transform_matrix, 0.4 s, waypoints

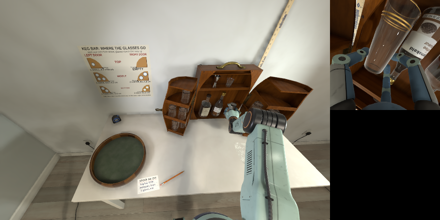R 723 -375 163, 94 -34 -9, 35 94 6, 46, tips 0 -47 147, 17 15 148, -18 16 149. Base. Head -3 43. Camera 53 206 784, 73 -4 -68, -5 -100 0
matrix: -0.065 0.346 0.936 0.723 0.092 0.936 -0.339 -0.375 -0.994 0.064 -0.093 0.163; gripper: 0.046; thumb: 0.000 -0.047 0.147; index: 0.017 0.015 0.148; middle: -0.018 0.016 0.149
base: 0.000 0.000 0.000
head: -0.050 0.749

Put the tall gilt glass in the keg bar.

matrix: -0.066 0.346 0.936 0.767 0.092 0.936 -0.340 -0.390 -0.994 0.064 -0.094 0.163; gripper: 0.032; thumb: 0.000 -0.025 0.142; index: 0.010 0.003 0.143; middle: -0.009 0.002 0.143
